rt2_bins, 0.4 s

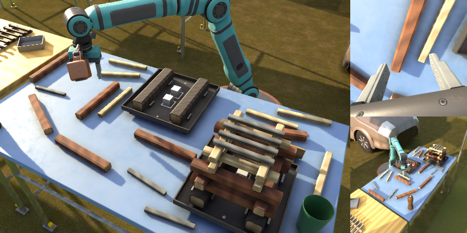R 672 -511 161, 0 0 -100, -45 89 0, 64. Base. Camera 1435 204 849, -67 -30 -68, -41 91 -1

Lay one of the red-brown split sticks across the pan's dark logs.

0 128 128 128 128 128 128 106 134 82 128
